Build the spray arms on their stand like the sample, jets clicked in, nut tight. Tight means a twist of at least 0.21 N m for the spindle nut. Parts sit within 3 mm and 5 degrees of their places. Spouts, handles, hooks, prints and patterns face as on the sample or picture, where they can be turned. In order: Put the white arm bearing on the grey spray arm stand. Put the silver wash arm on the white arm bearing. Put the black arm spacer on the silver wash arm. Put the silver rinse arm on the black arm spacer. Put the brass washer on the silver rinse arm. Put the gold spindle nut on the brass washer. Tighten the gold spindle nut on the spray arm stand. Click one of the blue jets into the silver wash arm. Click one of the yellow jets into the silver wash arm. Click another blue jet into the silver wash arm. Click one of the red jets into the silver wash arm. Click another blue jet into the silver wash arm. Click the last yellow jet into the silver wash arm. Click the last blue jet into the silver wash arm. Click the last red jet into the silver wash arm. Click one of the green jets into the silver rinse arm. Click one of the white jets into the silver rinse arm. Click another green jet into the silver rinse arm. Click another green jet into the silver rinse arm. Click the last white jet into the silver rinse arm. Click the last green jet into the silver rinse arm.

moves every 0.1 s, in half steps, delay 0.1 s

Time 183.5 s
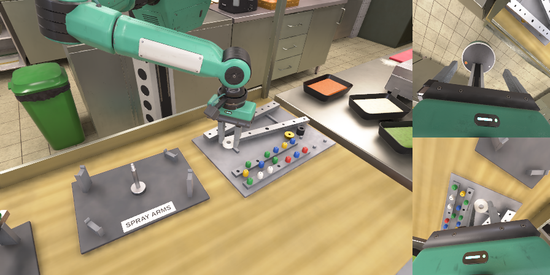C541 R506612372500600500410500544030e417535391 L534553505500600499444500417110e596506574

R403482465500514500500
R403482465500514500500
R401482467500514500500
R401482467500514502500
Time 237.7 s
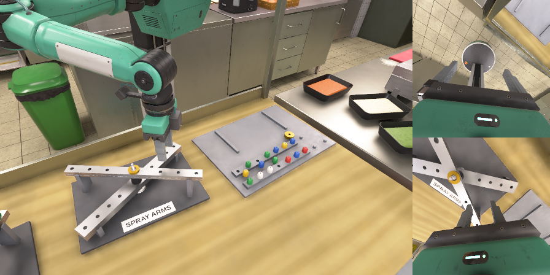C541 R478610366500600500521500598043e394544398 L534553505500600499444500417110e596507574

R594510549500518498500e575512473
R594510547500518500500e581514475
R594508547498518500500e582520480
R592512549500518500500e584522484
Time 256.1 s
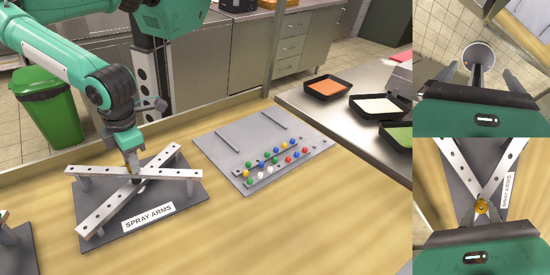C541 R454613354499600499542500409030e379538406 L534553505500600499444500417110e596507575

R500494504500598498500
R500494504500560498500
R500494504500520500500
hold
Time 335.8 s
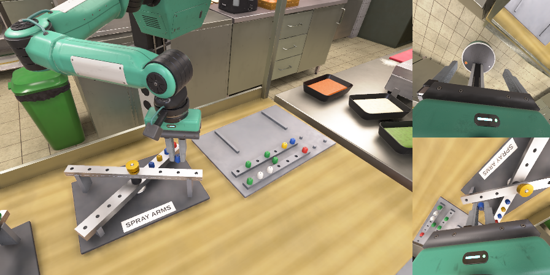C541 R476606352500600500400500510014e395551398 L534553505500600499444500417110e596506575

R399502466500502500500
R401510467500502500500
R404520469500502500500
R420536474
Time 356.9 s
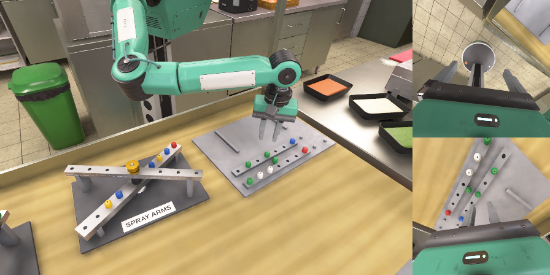C541 R550620390499600500402499522028e461575400 L534553505500600499444500417110e596506574

R580520546
R569520539
R550518529
R530514519
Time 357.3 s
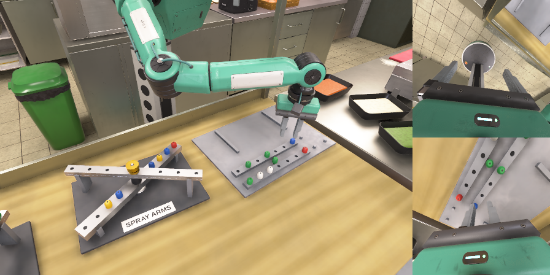C541 R567625399499600500402499522028e475576407 L534553505500600499444500417110e596506574

R513508509
hold
hold
hold
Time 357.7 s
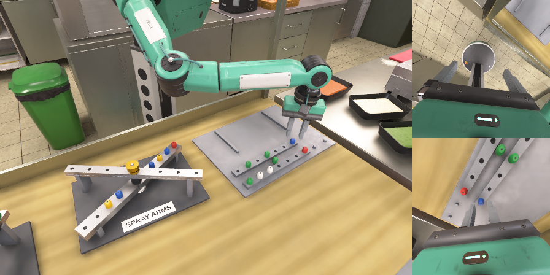C541 R570627400500600500402500522028e477577408 L534553505500600499444500417110e596506574

hold
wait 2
R496498502
hold
hold
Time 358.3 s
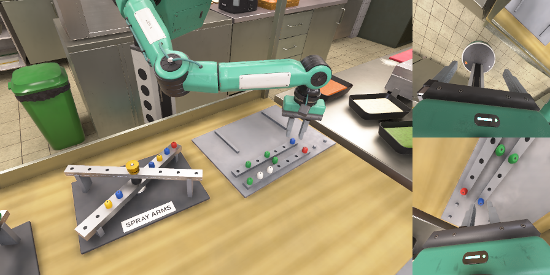C541 R569627400500600500402500522028e477577408 L534553505500600499444500417110e596506574

hold
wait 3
R500512502
R502524502
R502526502
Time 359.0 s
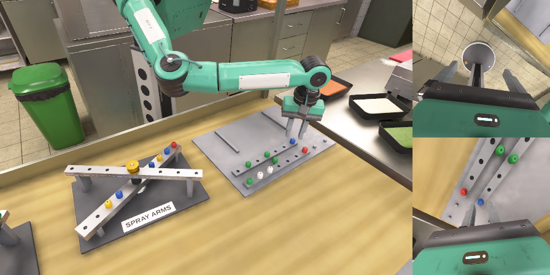C541 R569629400500600500402500521028e477578408 L534553505500600499444500417110e596506574

R500520500
R498512502
hold
hold
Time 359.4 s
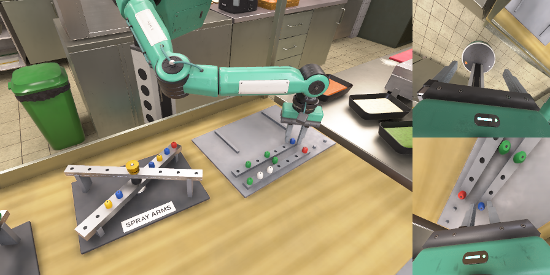C541 R570633400500600500402500521028e477579409 L534553505500600499444500417110e596506574

R498496502500500500472
hold
hold
hold
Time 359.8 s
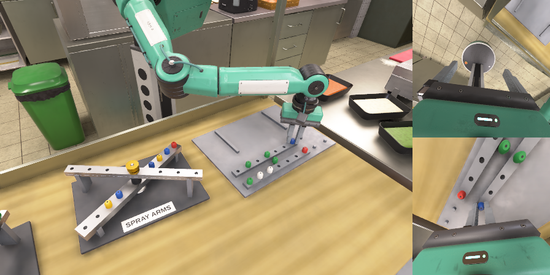C541 R570633400499600500402499521014e477579409 L534553505500600499444500417110e596506574

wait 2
R496478500
R490460497
R467456485500502500500
R440460470e452496475
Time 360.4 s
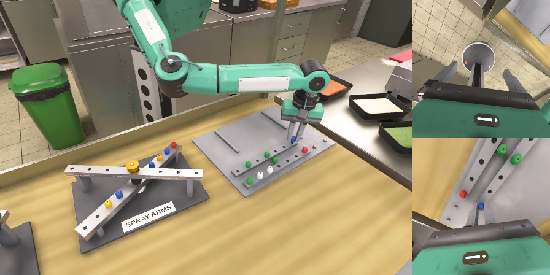C541 R568628399500600500402500522014e474576406 L534553505500600499444500417110e596506574

R420466458500504500500
R410470453500504500500
R406472451500504500500
R406474451
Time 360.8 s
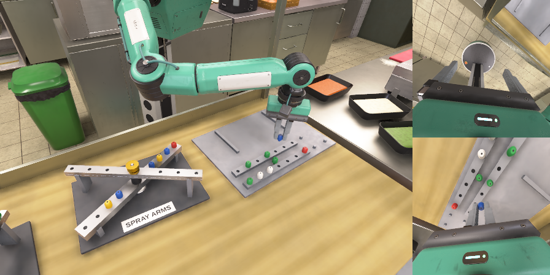C541 R551621390500600500403500524014e456575399 L534553505500600499444500417110e596506574

R406478451500502502500
R406480451500504502500
R406480451500504500500
R404482451500504500500
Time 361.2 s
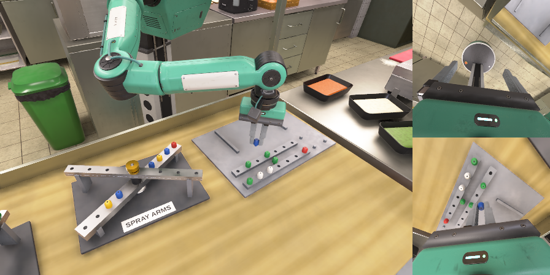C541 R530616378500600499404500527014e436570395 L534553505500600499444500417110e596506574

R404482451
R404484451500504500500
R406484451500504500500
R406484451
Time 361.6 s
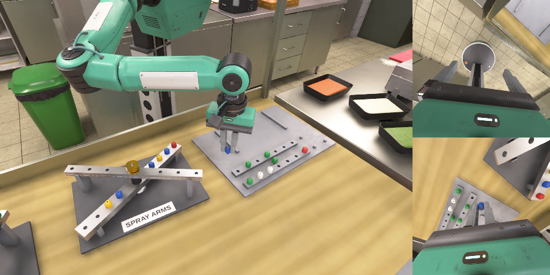C541 R508613367500600500404500529014e417564394 L534553505500600499444500417110e596506574

R404486451500504502500
R404488449
R404490451500504500500
R404490451500504500500
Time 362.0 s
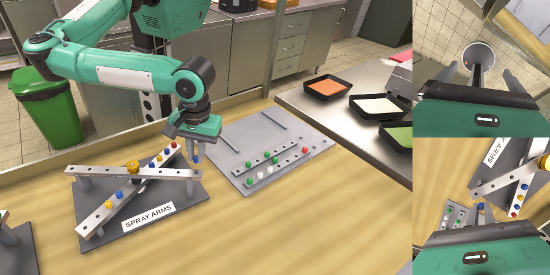C541 R487611355500600500405500532014e402556397 L534553505500600499444500417110e596506575

R404492451500504500500
R404494451
R404498451498504500500
R404500449
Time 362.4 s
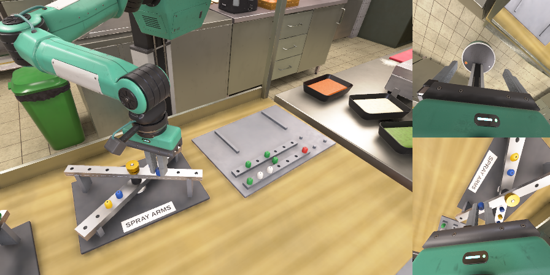C541 R466610344500600500406500534014e390549400 L534553505500600499444500417110e596506575

R406504449500504500500
R408510453
R416520458500502502500
R429526463498504502500
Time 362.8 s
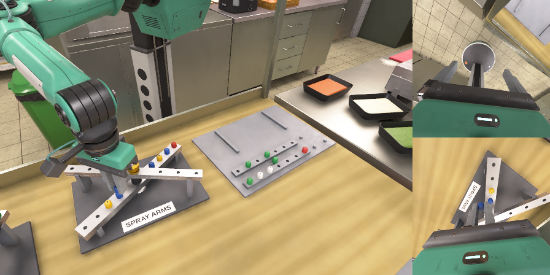C541 R445612332500600500407500536014e385544403 L534553505500600499444500417110e596506575

R454528478
R477526492
R492516499500500500500
hold
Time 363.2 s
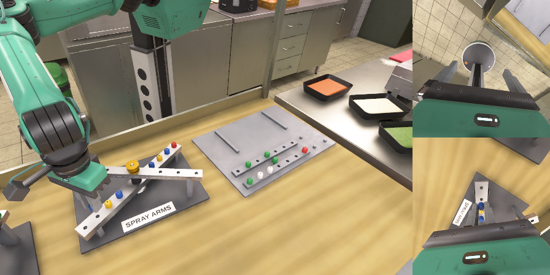C541 R437618328500600500407500538014e384545403 L534553505500600499444500417110e596506575

hold
hold
hold
hold
R500496504
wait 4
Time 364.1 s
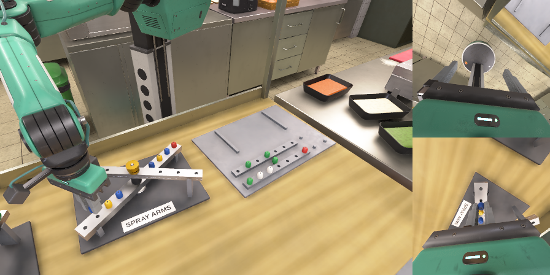C541 R437619328500600500407500538014e384545403 L534553505500600499444500417110e596506575

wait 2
R502508504
R502520504
R502522502
R502516502
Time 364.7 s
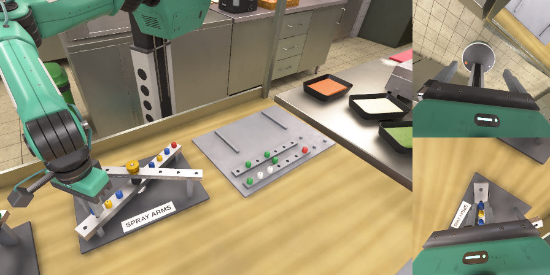C541 R437622328500600500408500538014e385546403 L534553505500600499444500417110e596506575

R500514504
R500510504
R500504502
R500500502
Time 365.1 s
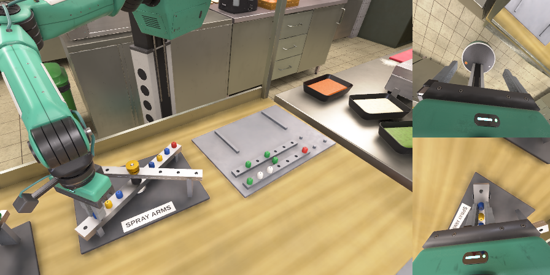C541 R437625328500600500408500538014e386547402 L534553505500600499444500417110e596506575

hold
hold
R500498504500500500512
hold
hold
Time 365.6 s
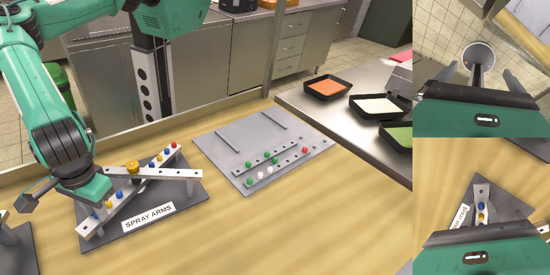C541 R437625328500600500407500538026e386547402 L534553505500600499444500417110e596506575

hold
R498488502
R498474502
R498470502
